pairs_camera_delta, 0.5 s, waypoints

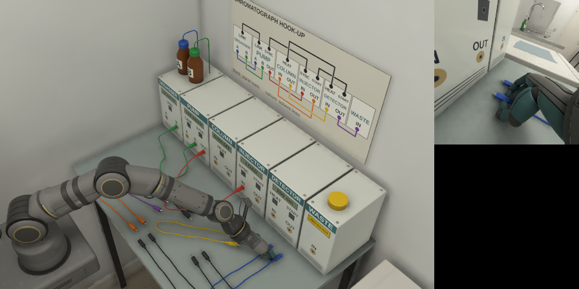R 152 321 1359, 38 45 81, 61 54 -59, 4, tips 15 27 90, 16 50 91, 5 37 62. Base. Camera 1163, -1 -73 -68

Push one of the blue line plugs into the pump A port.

position x=+0 y=-11 z=-9 grip=-4 thumb thumb_x=+0 thumb_y=+5 thumb_z=-1 index index_x=+0 index_y=-3 index_z=-1 middle middle_x=+0 middle_y=+0 middle_z=-5 | base forward=+0 left=+0 turn_left=+0.0
